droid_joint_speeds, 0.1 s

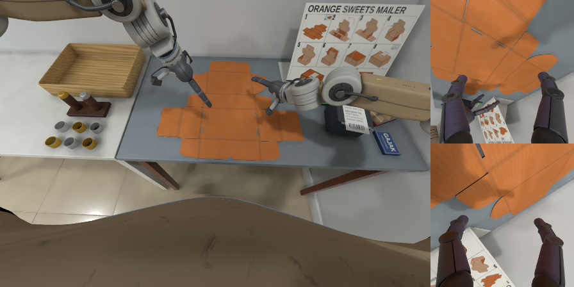R joints 73 37 -92 98 -31 -45 63, 565 -182 877, 74 17 -65, 26 82 51, 123, tips 0 -71 146, 0 68 148. L joints 105 18 -103 90 -60 4 19, 481 80 953, 24 -30 -92, 82 56 3, 126, tips 0 75 146, 0 -74 147. Torso joints 489. Base. Head 3 63. Camera 86 2 1337, 45 2 -89, 4 -100 0

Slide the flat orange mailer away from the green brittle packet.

[0.30, -0.24, -0.01, -0.49, -0.77, 0.83, -0.23, 0.00, 0.000, 0.000, 0.000, 0.000, 0.000, 0.000, -0.43, -0.02, 0.04, -0.38, 0.05, -0.39, 1.00, 0.00, 0.000, 0.000, 0.000, 0.000, 0.000, 0.000, 0.002, 0.000, 0.000, 0.00, 0.00, 0.00]
